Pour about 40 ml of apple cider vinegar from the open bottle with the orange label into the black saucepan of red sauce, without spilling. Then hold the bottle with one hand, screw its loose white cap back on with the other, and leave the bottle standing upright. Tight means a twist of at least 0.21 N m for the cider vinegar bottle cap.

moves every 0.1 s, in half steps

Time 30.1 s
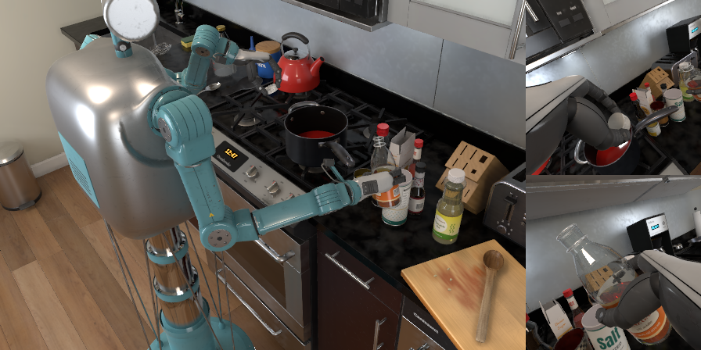C537 R566715527544537582589471465039t515519623i521574624m504572625e453716481 L491671575538590478412527460024t517476624i520436625m504437625e420689614

R499448583474494487500e521496534
R499452593476494489500e529494535
R498460597477494490500e530494536
R495468598477496490500e531492535 Lt500477493i500513496
R489476595476496489500e529490531
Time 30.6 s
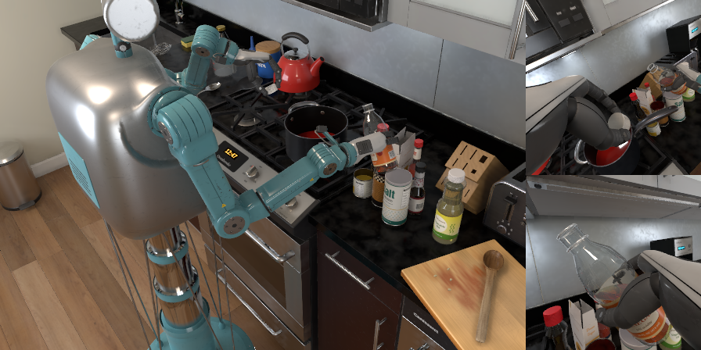C537 R565704551544549575587457477039t515519623i521574624m504572625e460714491 L491671575538590478412527460024t517476624i520436625m504437625e420689614

R483482593473494489500e527490524
R474492589473494489500e524492518
R466500585473494489500e520492513
R458508584471494488500e518492509
R452514581470492487500e521492506
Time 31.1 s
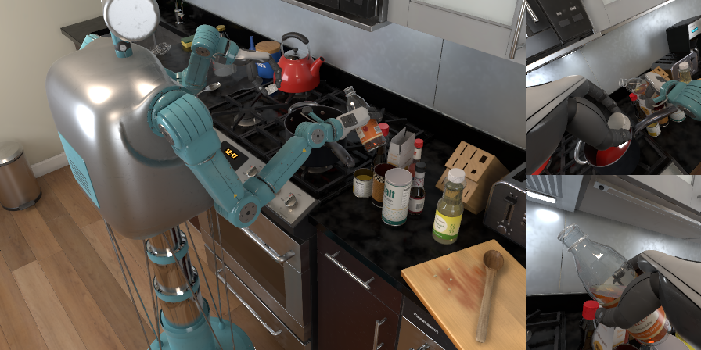C537 R558703573547561564583444493039t515519623i521574624m504572625e466712496 L491671575538590478412527460024t516476624i520436625m504437625e420689614

R451516573470492487500e523492506
R456514562471494488500i500492499m501491497e528490507
R465514551476496489500e529490505 Lt499478493m501510495
R474512540479496488500e529488505
R483512525480496490500e524490501
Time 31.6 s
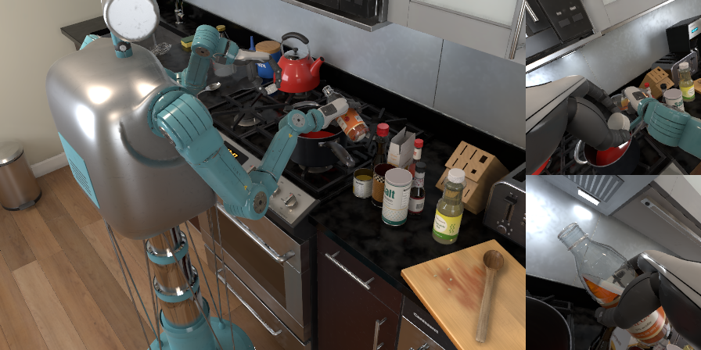C537 R548708588552569551576435510039t516519623i521574624m504571625e472710498 L491671575538590478412527460024t515476624i520436625m504437625e420689614

R490508513482498491500e521490499
R496508505483498492500e521492496
R501506498485500493500e521492493
R501506496488500496500e519494492
R501504496491500495500e517494491
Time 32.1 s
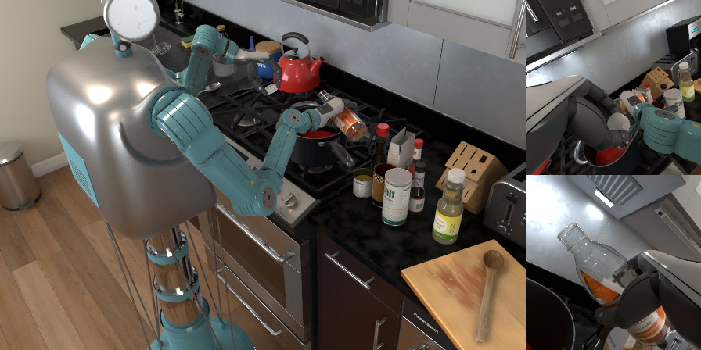C537 R547710589556571542571432520039t516519623i521574624m504571625e477708497 L491671575538590478412527460025t514476624i520436625m504437625e420689614

R498502499494500495500e516494492
Re515494494
R500500500497500500500 Lt502477494
hold
Rt501520497i500489499m500492498
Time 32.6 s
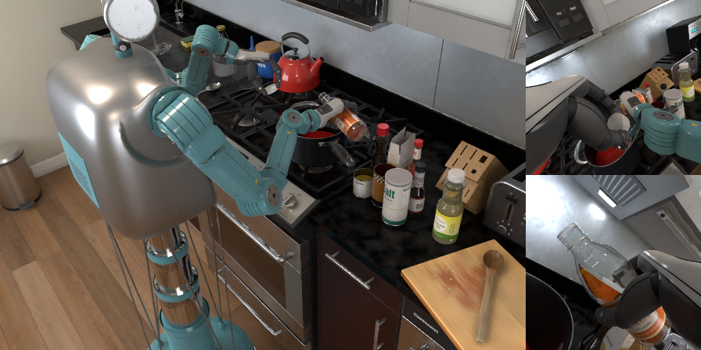C537 R547711589558572540570432522039t516519623i521574624m504571625e480707496 L491671575538590478412527460025t514476624i520436625m504437625e420689614

hold
hold
hold
hold
hold
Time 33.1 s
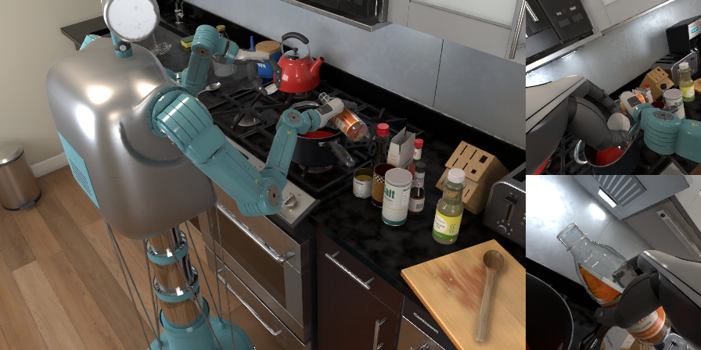C537 R547711589557572540570432522038t516519624i521574625m504571626e480707496 L491671575538590478412527460025t514476624i520436625m504437625e420689614

hold
hold
hold
R498498499498500499500e508496496
R498498499497500498500e513494493
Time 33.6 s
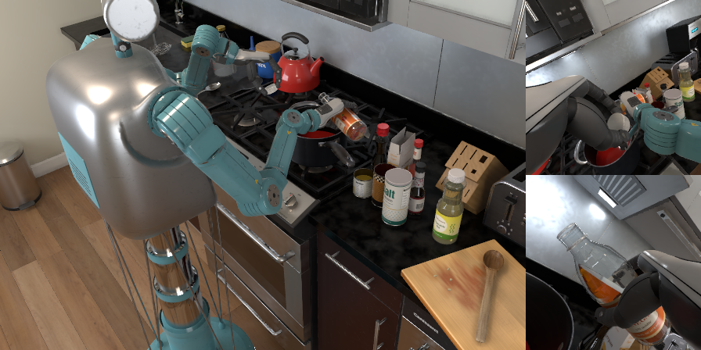C537 R547711589557572540570432522038t516519624i521574625m504571626e480706496 L491671575538590478412527460025t514476624i520436625m504437625e420689614

R500498497495500496500
R498500499495498496500
R498500499494498495500
R497500498491498495500
R498500496491500495500
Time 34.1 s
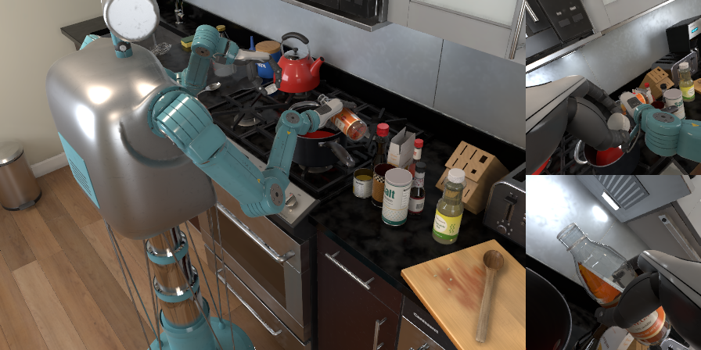C537 R547711589560571537567430526038t516519624i521574625m504571626e482706494 L491671575538590478412527460025t514476624i520436625m504437625e420689614

R500498497491500495500
R500498497491500495500
R498498499491500495500
R498498499492500494500 Lt503477493m501510496
R500496500494500495500
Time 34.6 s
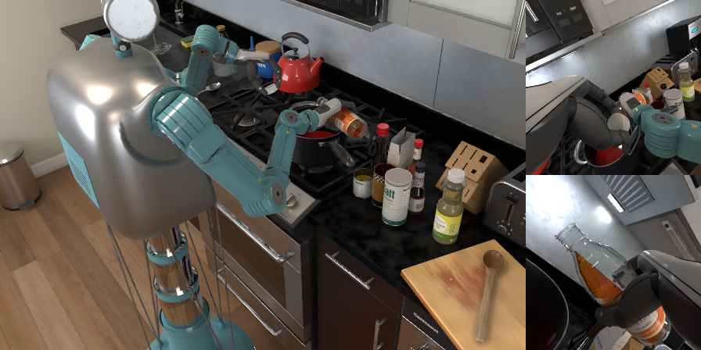C537 R547711588563571532564430531038t516519624i521574625m504571626e482705494 L491671575538590478412527460025t514476624i520436625m504437625e420689614

hold
R500498500497500500500
hold
R500498500498500499500
hold
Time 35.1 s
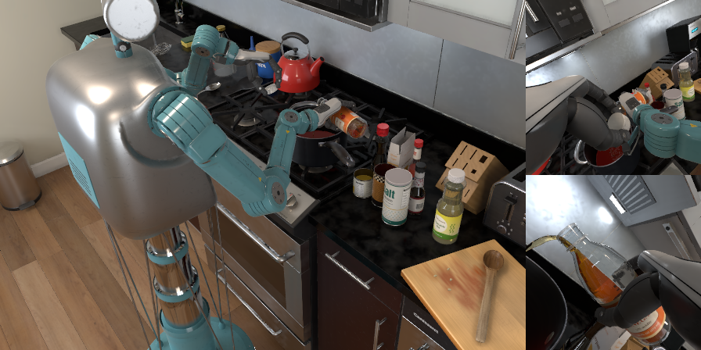C537 R547711588564571530563430533038t516519624i521574625m504571626e483705495 L491671575538590478412527460024t516476624i520436625m505437625e420689614

hold
hold
hold
R498498499
hold
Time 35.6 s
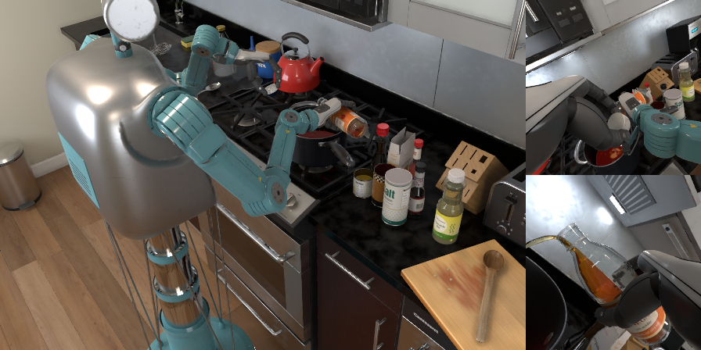C537 R547711588564571530562429533038t516519624i521574625m504571626e483705495 L491671575538590478412527460024t516476624i520436625m505437625e420689614

hold
R498496499497500500500
R498496499496500499500
hold
R500498500
